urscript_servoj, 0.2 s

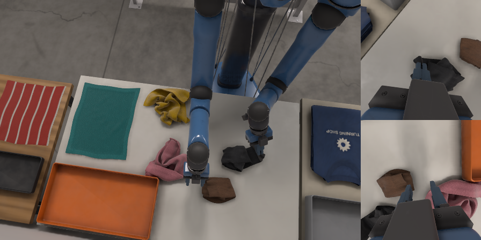R joints -3 41 83 1 -104 -2, 705 -182 941, 34 3 -94, 8 -100 0, 48. L joints -29 20 114 -29 -114 37, 538 72 931, 45 26 -85, 43 -90 -5, 3. Torso joints 592. Base. Camera 810 -212 2039, -31 -6 -95, -14 99 -1
servoj([-0.0484, 0.7107, 1.4521, 0.0142, -1.8117, -0.0274]) # right
rq_move(125) # right
servoj([-0.5134, 0.3442, 1.9984, -0.5138, -1.9911, 0.6444]) # left
rq_move(247) # left
set_torso([0.592])
set_base([0.000, 0.000, 0.0000])

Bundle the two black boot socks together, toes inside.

servoj([-0.0213, 0.7141, 1.4506, 0.0225, -1.8142, -0.0512]) # right
servoj([-0.5604, 0.3953, 1.9286, -0.5440, -1.9846, 0.6472]) # left
rq_move(248) # left
set_base([0.000, 0.000, -0.0001])
